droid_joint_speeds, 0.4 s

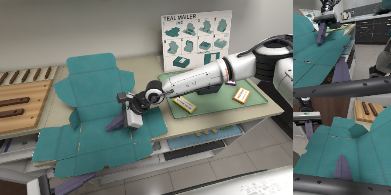R joints 86 25 -115 101 -81 21 -26, 413 82 859, 2 70 -71, 100 -2 2, 0. L joints -41 25 12 117 101 -63 86, 266 157 817, 37 -87 -34, -92 -39 -1, 0. Torso joints 380. Base. Head -12 50. Camera 142 -17 1345, 63 -13 -76, -21 -98 0

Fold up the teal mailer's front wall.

[0.00, 0.00, 0.00, 0.00, 0.00, 0.00, -0.01, 1.00, 0.14, 0.41, 0.09, 0.49, -0.22, 0.03, 0.85, 1.00, 0.000, 0.000, 0.000, 0.000, 0.00, 0.00]
